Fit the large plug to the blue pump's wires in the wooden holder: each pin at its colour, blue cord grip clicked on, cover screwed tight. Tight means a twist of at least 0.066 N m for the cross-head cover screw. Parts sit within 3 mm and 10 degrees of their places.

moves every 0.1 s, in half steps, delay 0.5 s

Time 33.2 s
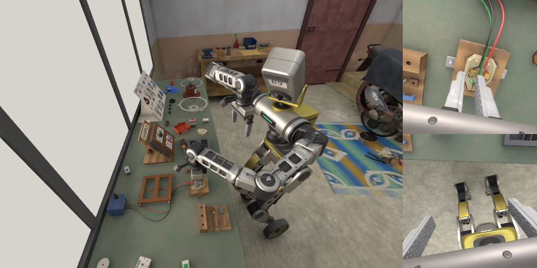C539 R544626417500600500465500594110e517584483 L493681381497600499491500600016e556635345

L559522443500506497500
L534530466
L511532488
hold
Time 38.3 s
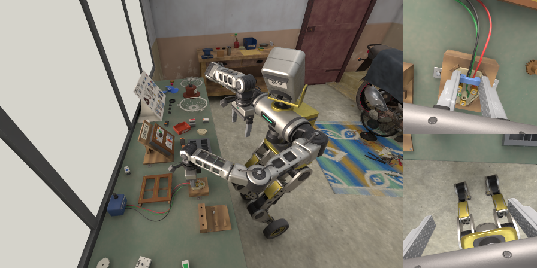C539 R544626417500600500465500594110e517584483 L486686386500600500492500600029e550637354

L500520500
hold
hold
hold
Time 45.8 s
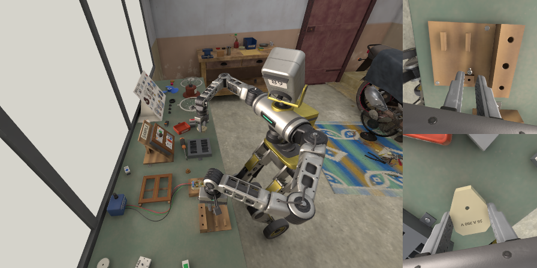C539 R497690500500600500548500587051e539627559 L510688352500600500400500510018e577641327

R491498381500578500500
R490500376499580501500
R492500377499580501500e436474396
R492500377499580501500e446476389
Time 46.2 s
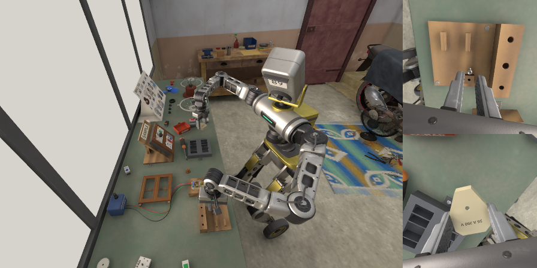C539 R497676488500600501569500572051e531622554 L510687352500600500400500510018e577640327

R489500377499582501500e455482387
R490500376497582500500e465488382
R490500376497580500500
R490500376499580501500
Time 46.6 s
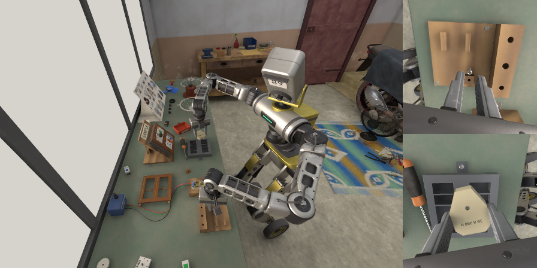C539 R495676462500600501597500523051e515617535 L510688352500600500400500510018e577640327

R489500377500580500500
R491500379500580500500
R489500380499580501500
R491502387499578501500
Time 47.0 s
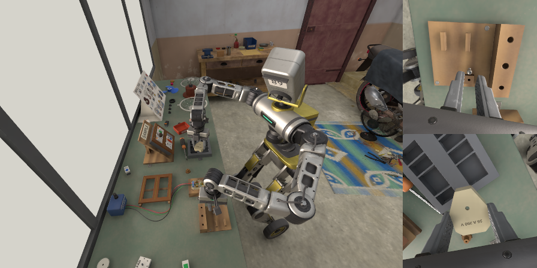C539 R494676439500600500596500471051e505613510 L510687352500600500400500510018e577640327

R491506398499574501500
R492512421499558501500
R493518444499540501500
R493526466499522501500
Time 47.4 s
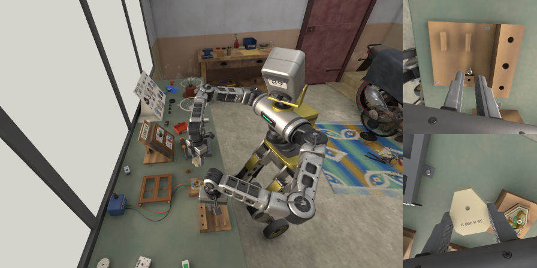C539 R492676410501600501558500418051e504613483 L510688352500600500400500510018e577640327

R494528480
R497518492
R499506499
hold
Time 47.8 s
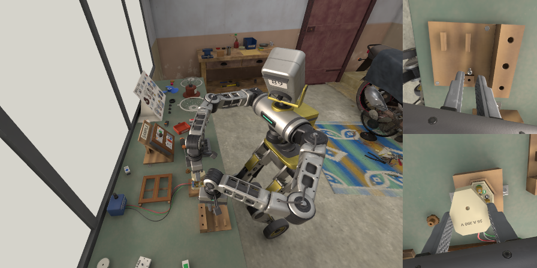C539 R492677390501600500514500401051e511616460 L510688352500600500400500510018e577640327

hold
hold
R500504500
R500508500503498500500
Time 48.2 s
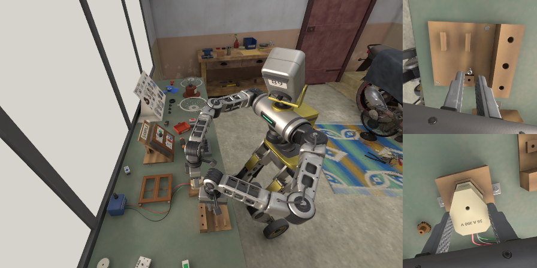C539 R491682386500600499508499400051e514620454 L510688352500600500400500510018e577640327

R499512501
R500512500
R499512501
R500510500
R500510500
R500512500
